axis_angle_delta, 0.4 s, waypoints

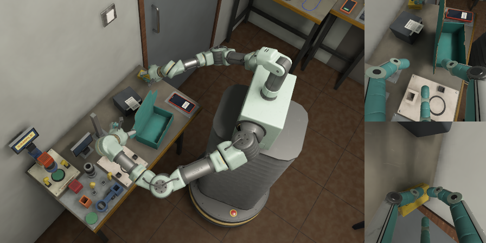R 683 -185 62, 72 -5 -70, 57 -53 63, 48, tips 0 -12 147, 10 6 147, -63 37 146. L 591 239 195, 8 -67 -74, -85 -43 29, 67, tips 0 42 147, 36 -21 147, -36 -21 147. Base. Camera 134 849 1647, 13 -46 -88, -93 -36 5

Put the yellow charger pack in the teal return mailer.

right position: 0.8 -0.6 -4.1; rotation: 0.69 0.01 -0.72 0.7; thumb: 0.0 -0.1 0.1; index: 0.1 0.1 0.0; middle: 0.0 0.0 0.0
left position: 0.0 0.0 0.0; gripper: 6.8; thumb: 0.0 0.0 0.0; index: 0.0 0.0 0.0; middle: 0.0 0.0 0.0
base: 0.0 0.0 0.0
